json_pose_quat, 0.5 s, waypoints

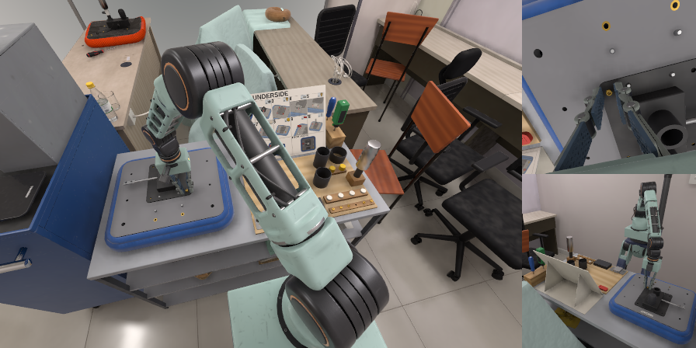R 521 285 92, 1 1 -100, -1 100 0, 20. Base. Camera -6 118 772, 61 -14 -78, -23 -97 0
{"arm": {"position": [0.521, 0.285, 0.092], "rotation": [0.007, -0.005, 1.000, 0.003], "gripper": 0.020}, "base": [0.000, 0.000, 0.000]}

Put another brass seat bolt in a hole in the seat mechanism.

{"arm": {"position": [0.500, 0.216, 0.121], "rotation": [0.005, 0.057, 0.998, 0.003]}}
